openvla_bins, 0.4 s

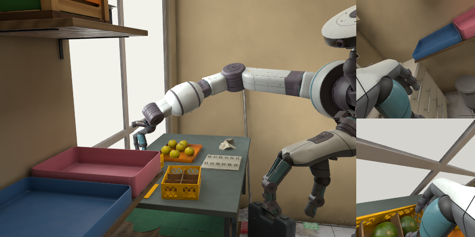R -188 176 1685, 1 97 22, -49 -19 85, 33, tips 21 21 153, 22 93 155, 9 55 79. L 227 172 659, -18 97 15, 97 15 21, 59, tips 21 -18 154, 34 -97 155, 9 -98 155. Base. Camera 574, -2 -98 -19

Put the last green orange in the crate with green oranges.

130 100 129 128 128 128 72 128 128 128 128 128 128 128 128 132 128 128 128 128 128 128 128 128 128 128 128 128 128 128 128 128 128 128 128
